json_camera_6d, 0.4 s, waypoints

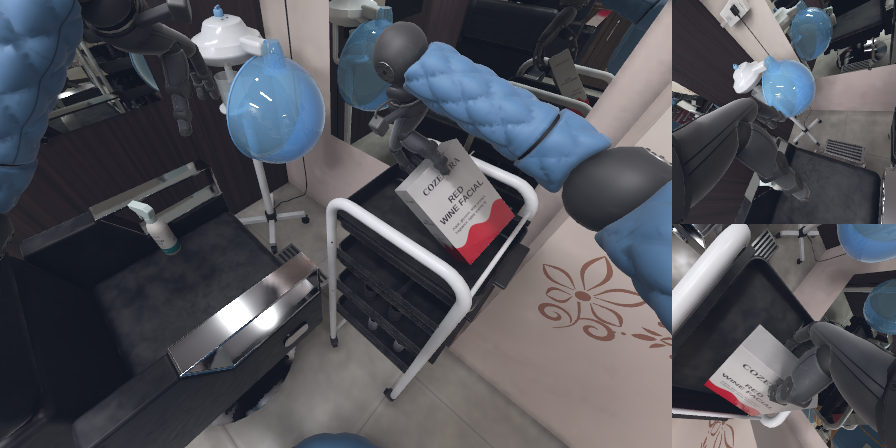R 180 -102 533, 71 63 30, -31 -11 95, 46, tips 17 16 123, 26 79 125, 6 77 124, -16 82 121. L -225 -188 457, 0 66 75, 2 75 -66, 96, tips 17 13 122, 29 -106 123, 6 -107 125, -18 -107 121. Camera 746, 0 -66 -75
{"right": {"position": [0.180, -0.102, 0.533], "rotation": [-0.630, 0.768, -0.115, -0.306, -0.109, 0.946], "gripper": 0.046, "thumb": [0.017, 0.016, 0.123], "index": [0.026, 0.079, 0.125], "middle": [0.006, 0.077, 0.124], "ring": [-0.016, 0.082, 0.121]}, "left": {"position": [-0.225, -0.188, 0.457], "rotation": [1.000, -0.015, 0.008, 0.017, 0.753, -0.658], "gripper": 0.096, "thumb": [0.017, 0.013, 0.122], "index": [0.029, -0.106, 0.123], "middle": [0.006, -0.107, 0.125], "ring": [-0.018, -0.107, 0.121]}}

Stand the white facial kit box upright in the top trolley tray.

{"right": {"position": [0.193, -0.104, 0.486], "rotation": [-0.652, 0.737, -0.177, -0.509, -0.253, 0.823], "gripper": 0.029, "thumb": [0.017, 0.031, 0.121], "index": [0.027, 0.074, 0.124], "middle": [0.006, 0.062, 0.122], "ring": [-0.016, 0.080, 0.121]}, "left": {"position": [-0.224, -0.188, 0.457], "rotation": [1.000, -0.015, 0.009, 0.017, 0.753, -0.658], "gripper": 0.096, "thumb": [0.017, 0.013, 0.122], "index": [0.029, -0.106, 0.123], "middle": [0.006, -0.107, 0.125], "ring": [-0.018, -0.107, 0.121]}}
